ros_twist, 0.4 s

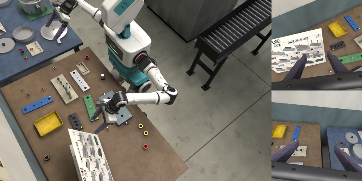R 445 -281 384, 68 -7 -73, -10 -99 0, 128. L 533 404 310, 51 -17 -84, -32 -95 -1, 73. Base. Camera 693 858 1453, -35 -38 -86, -80 59 7

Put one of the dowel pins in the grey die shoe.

right_twist: {linear: {x: 0.000, y: 0.000, z: 0.000}, angular: {x: 0.00, y: 0.00, z: 0.00}}
right_gripper: {position: 0.128}
left_twist: {linear: {x: -0.090, y: -0.045, z: -0.209}, angular: {x: 0.19, y: 0.46, z: -0.16}}
left_gripper: {position: 0.036}
cmd_vel: {linear: {x: 0.000, y: 0.000}, angular: {z: 0.000}}
